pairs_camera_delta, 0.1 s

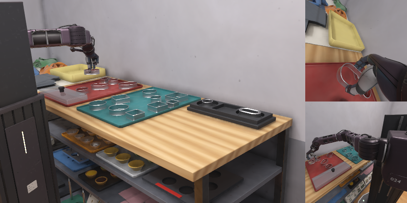R -348 -182 1801, 5 96 29, 6 -29 95, 49, tips 13 8 105, 20 70 105, 5 70 106, -8 34 49, -18 33 45. Base. Camera 428, -5 -96 -29

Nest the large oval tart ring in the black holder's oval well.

position x=+6 y=+1 z=-2 rotation rx=+0.0 ry=+0.0 rz=+0.1 grip=-15 thumb thumb_x=+0 thumb_y=+13 thumb_z=-1 index index_x=+0 index_y=-6 index_z=+0 middle middle_x=+0 middle_y=-6 middle_z=-1 ring ring_x=+0 ring_y=+1 ring_z=-2 little little_x=+0 little_y=+1 little_z=-1 | base forward=+0 left=+0 turn_left=+0.0
